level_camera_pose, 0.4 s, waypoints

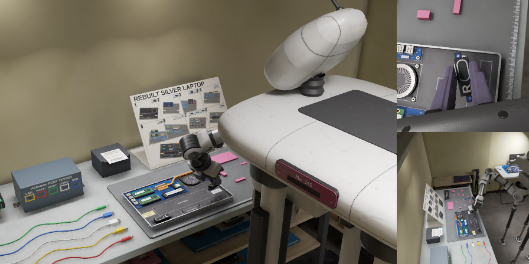R 55 885 1418, 36 82 45, 78 0 -63, 18. Base. Camera 962, 0 44 90, 100 0 0
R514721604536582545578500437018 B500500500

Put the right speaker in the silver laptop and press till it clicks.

R517724598548582533557499418000
